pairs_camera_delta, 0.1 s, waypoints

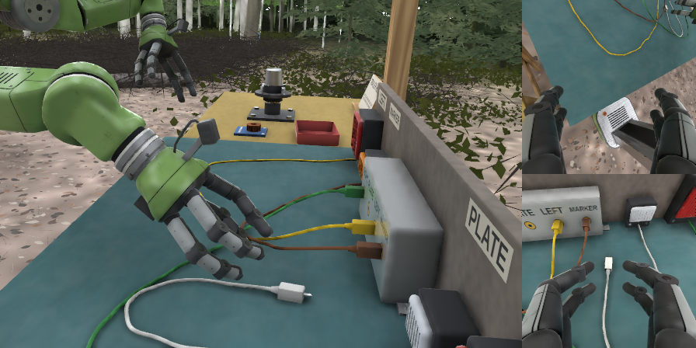R -16 87 592, 75 66 7, -19 31 -93, 40, tips 18 -28 147, 18 28 147, -18 28 146, -18 -28 146. L -218 -204 1172, 24 93 -27, -49 -12 -86, 126, tips 18 74 147, 18 -74 147, -18 -74 147, -18 74 147. Base. Camera 335, 4 -95 -32

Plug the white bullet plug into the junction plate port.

R: position x=+15 y=+9 z=+2 rotation rx=+0.4 ry=-0.6 rz=-0.6 grip=-12 thumb thumb_x=+0 thumb_y=+6 thumb_z=+0 index index_x=+0 index_y=-6 index_z=+0 middle middle_x=+0 middle_y=-4 middle_z=+1 ring ring_x=+0 ring_y=+4 ring_z=+1 | L: position x=+0 y=+0 z=+1 rotation rx=+0.0 ry=+0.0 rz=-0.1 | base forward=+0 left=+0 turn_left=+0.0
